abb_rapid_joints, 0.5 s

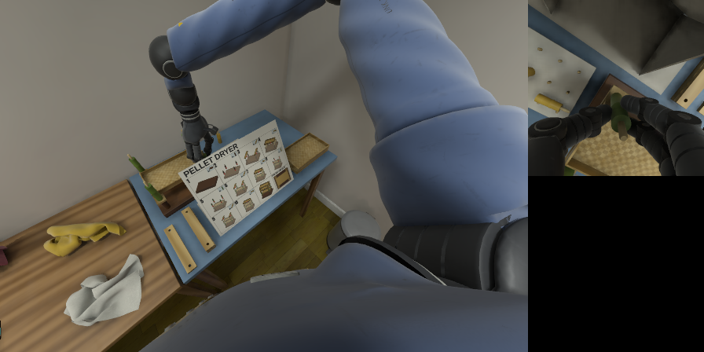R joints 111 17 -113 109 -67 16 39, 672 36 954, -5 2 -100, -79 61 5, 8, tips 0 -15 176, 15 15 177, -15 16 178. Torso joints 672. Base. Camera 127 -28 1479, 57 -20 -80, -33 -94 0
MoveAbsJ [110.9,17.0,-113.0,109.0,-66.6,16.1,38.5], vmax, fine, tool0;
g_MoveTo 8.1;
Set_thumb [0.0,-15.4,175.7];
Set_index [15.2,14.8,177.5];
Set_middle [-15.2,15.8,177.9];
Set_torso [672.1];
Set_base [0.0,0.0,0.0];

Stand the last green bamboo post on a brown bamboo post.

g_MoveTo 33.8;
Set_thumb [0.0,-30.5,176.0];
Set_index [15.2,30.6,177.7];
Set_middle [-15.2,30.8,178.1];
